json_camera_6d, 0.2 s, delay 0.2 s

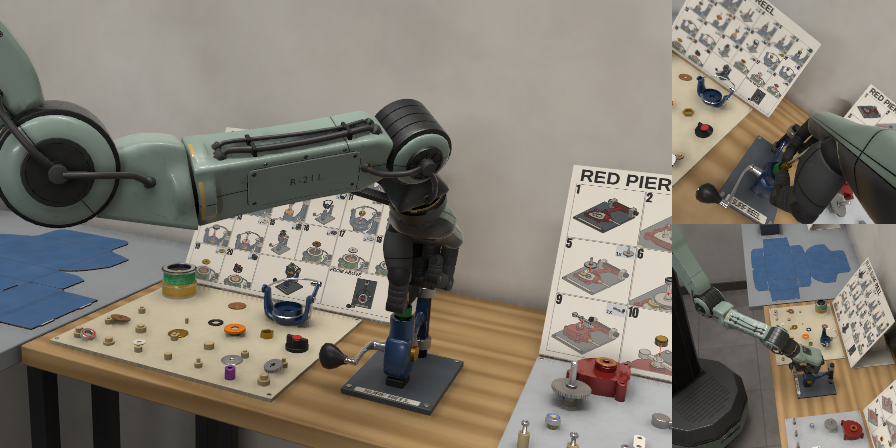R 90 108 937, -8 96 25, 41 -20 89, 6, tips 23 38 129, 24 72 131, 8 54 78, -13 50 69. Base. Camera 440, 5 -97 -25
{"arm": {"position": [0.090, 0.108, 0.937], "rotation": [-0.907, -0.178, 0.381, 0.413, -0.198, 0.889], "gripper": 0.006, "thumb": [0.023, 0.038, 0.129], "index": [0.024, 0.072, 0.131], "middle": [0.008, 0.054, 0.078], "ring": [-0.013, 0.050, 0.069]}, "base": [0.000, 0.000, 0.000]}

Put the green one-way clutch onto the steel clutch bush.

{"arm": {"position": [0.089, 0.117, 0.939], "rotation": [-0.907, -0.178, 0.381, 0.413, -0.198, 0.889], "gripper": 0.000, "thumb": [0.022, 0.043, 0.127], "index": [0.025, 0.068, 0.129], "middle": [0.008, 0.053, 0.079], "ring": [-0.013, 0.050, 0.069]}, "base": [0.000, 0.000, 0.000]}
